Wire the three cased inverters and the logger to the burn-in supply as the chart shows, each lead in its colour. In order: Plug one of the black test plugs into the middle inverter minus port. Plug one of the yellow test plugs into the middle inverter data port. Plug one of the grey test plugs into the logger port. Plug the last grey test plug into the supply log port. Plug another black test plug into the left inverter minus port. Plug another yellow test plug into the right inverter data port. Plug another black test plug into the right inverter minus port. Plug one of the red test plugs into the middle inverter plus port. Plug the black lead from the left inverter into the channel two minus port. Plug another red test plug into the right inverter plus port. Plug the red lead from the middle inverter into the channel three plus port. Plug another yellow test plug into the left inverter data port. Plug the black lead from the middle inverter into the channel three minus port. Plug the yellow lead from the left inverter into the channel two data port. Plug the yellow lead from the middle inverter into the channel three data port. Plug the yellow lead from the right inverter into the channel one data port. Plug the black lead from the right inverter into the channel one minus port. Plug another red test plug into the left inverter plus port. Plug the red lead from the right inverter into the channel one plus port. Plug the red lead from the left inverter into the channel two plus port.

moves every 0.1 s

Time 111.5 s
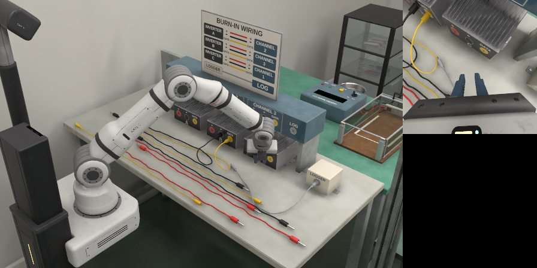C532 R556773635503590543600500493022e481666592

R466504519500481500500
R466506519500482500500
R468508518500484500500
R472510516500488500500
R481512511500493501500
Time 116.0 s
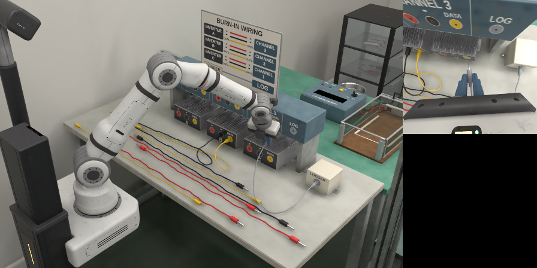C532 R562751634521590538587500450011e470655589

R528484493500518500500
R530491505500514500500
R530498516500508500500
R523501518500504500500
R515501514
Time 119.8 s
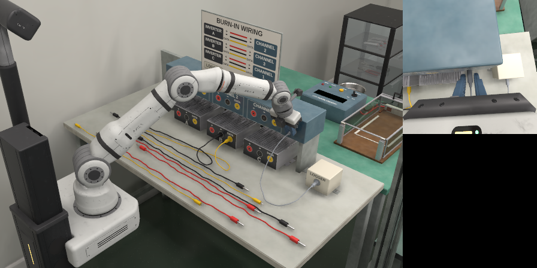C532 R586746644531590531571500430018e483669597

hold
hold
R497495497
R492486493
R482483488
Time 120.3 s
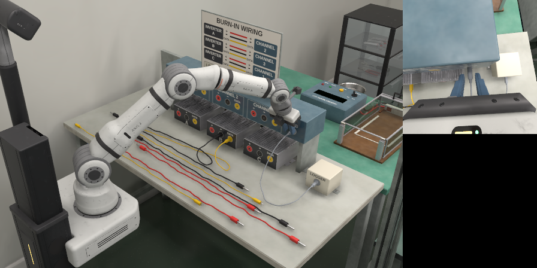C532 R583742642531590531571500430024e481667596

R471489483
R469499482500505500500
R473509485500513500500
R479516490500518501500
R483516492500519501500
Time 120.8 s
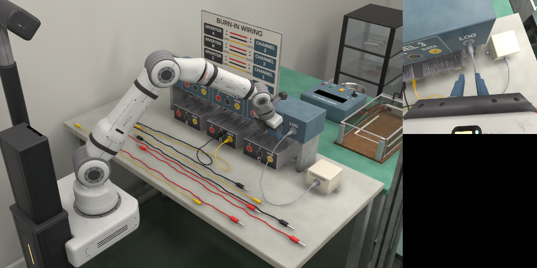C532 R569745634536590524556500417024e469654592

R485514492499519501500
R485513493499519501500
R485514493500519500500
R485514492500519500500
R485513492500519500500
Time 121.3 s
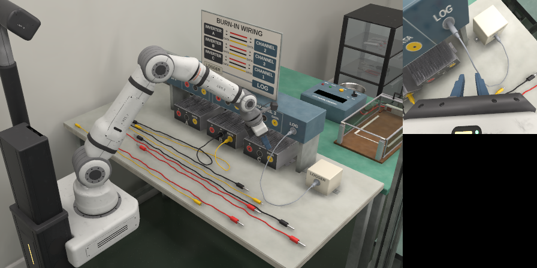C532 R562752631542590511526500404024e464651594

R485514492500519501500
R485515492500519501500
R485514492500519500500
R484514492500519500500
R484514492500519501500
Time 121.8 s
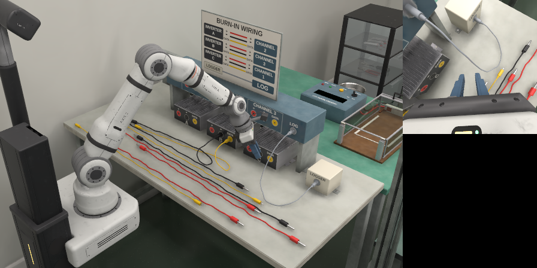C532 R553760626543590495488500401024e462650597

R485515492500519501500
R485515492500519500500
R484515493499519500500
R484515493500519501500
R485515493500519501500
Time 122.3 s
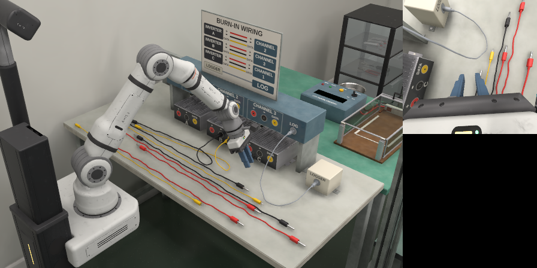C532 R544769622537591480453500412024e462652601

R485515493500519500500
R485517494500518500500
R486519494500516500500
R488518494500512500500
R492516496500507500500
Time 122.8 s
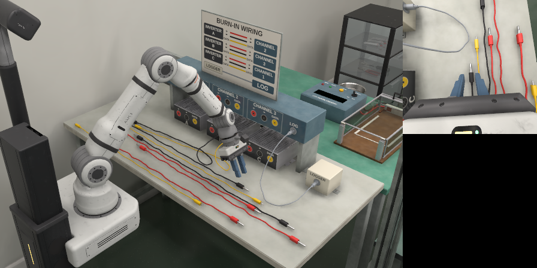C532 R537778619531590471430500428024e465656605

R496511499500503500500
R498505500
hold
hold
R500501500
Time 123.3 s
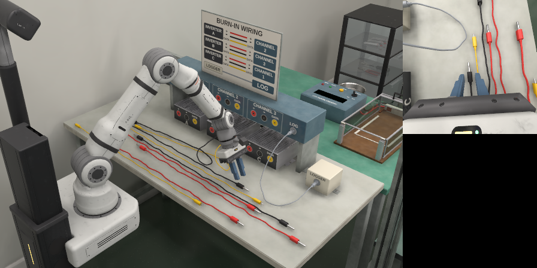C532 R537780618530591470429500429024e466657606

R501506500
R501512500
R501516500500499500500
R501518500
R500516499
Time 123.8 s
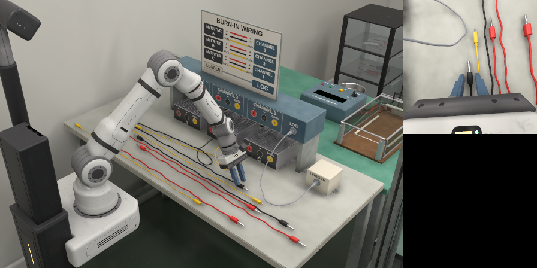C532 R537787619530591470430500429024e470661608

R500512499
R500508500
R500505500
R500503500
R500503500
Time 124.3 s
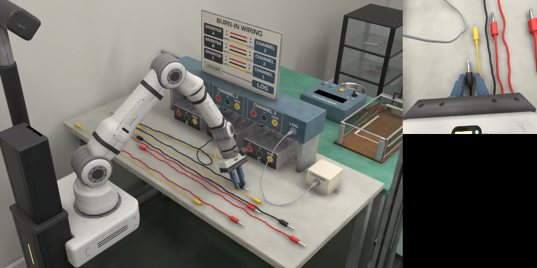C532 R537792618531591470430500429024e472663609

hold
hold
R500501500500500501476
hold
hold
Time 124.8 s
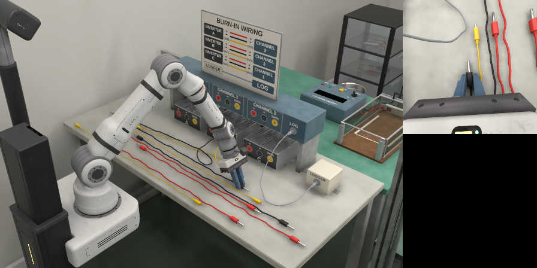C532 R537792619530591471430500429014e472664609

hold
hold
hold
R497493503
R493483508500499500500
R490471514500496499500
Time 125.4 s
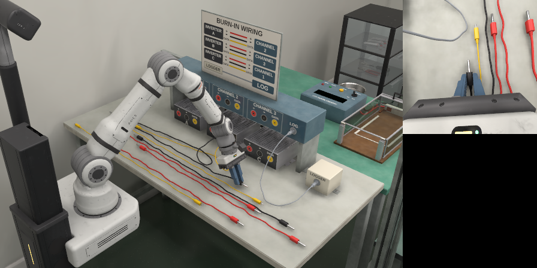C532 R535787621531591471431500428014e470661609

R488463517500493500500
R486460521500489500500
R484461525500485500500
R482463528500482500500
R481465529500481500500
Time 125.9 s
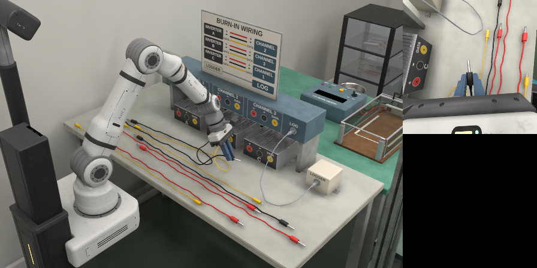C532 R527766634538590480452500412014e454649606

R479468531500482500500
R478472534500482501500
R476476537500482501500
R475480538500481500500
R473486539500481500500
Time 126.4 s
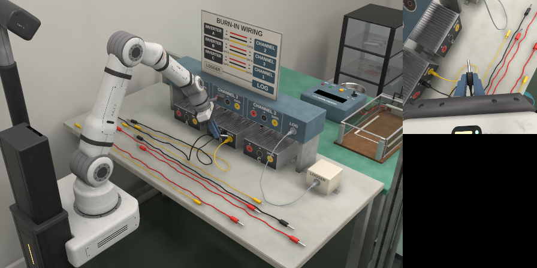C532 R514752654542590493486499401014e440642605

R472491540501482500500
R472495542501482500500
R471499542500481500500
R471502542500481500500
R471503541501482500500
